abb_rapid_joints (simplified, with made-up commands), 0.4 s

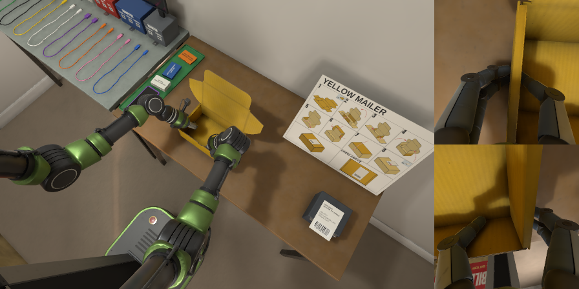R joints -11 17 66 34 -80 98, 543 -84 830, -5 -12 -99, -1 -99 12, 72, tips 0 -45 146, 12 44 147, -12 44 147. L joints -4 8 73 40 -61 68, 605 135 829, 45 7 -89, -2 -100 -8, 7, tips 0 24 144, 12 -2 140, -12 0 147. Torso joints 747. Base. Camera 291 -267 1757, 29 24 -93, 59 -80 -2
T_ROB_R: MoveAbsJ [-11.2,17.0,65.9,33.5,-79.6,97.9], v10, fine, tool0;
T_ROB_R: g_MoveTo 72.2;
T_ROB_R: Set_thumb [0.0,-45.4,145.5];
T_ROB_R: Set_index [11.5,44.1,146.8];
T_ROB_R: Set_middle [-11.5,43.7,146.6];
T_ROB_L: MoveAbsJ [-4.1,8.2,73.1,40.3,-60.9,68.5], v10, fine, tool0;
T_ROB_L: g_MoveTo 7.0;
T_ROB_L: Set_thumb [0.0,23.6,144.4];
T_ROB_L: Set_index [11.5,-1.5,140.5];
T_ROB_L: Set_middle [-11.5,0.4,146.6];
Set_torso [746.5];
Set_base [0.0,0.0,0.0];

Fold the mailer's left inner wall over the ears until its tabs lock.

T_ROB_R: MoveAbsJ [-11.2,16.9,65.9,33.5,-79.7,97.9], v10, fine, tool0;
T_ROB_R: g_MoveTo 72.5;
T_ROB_R: Set_thumb [0.0,-45.8,145.7];
T_ROB_R: Set_index [11.5,44.4,146.8];
T_ROB_R: Set_middle [-11.5,44.1,146.6];
T_ROB_L: MoveAbsJ [-4.1,8.3,73.0,40.2,-60.7,68.5], v10, fine, tool0;
T_ROB_L: g_MoveTo 46.2;
T_ROB_L: Set_thumb [0.0,44.7,145.3];
T_ROB_L: Set_index [11.5,-27.5,145.1];
T_ROB_L: Set_middle [-11.5,-24.6,146.0];
Set_base [0.0,-0.1,0.0];
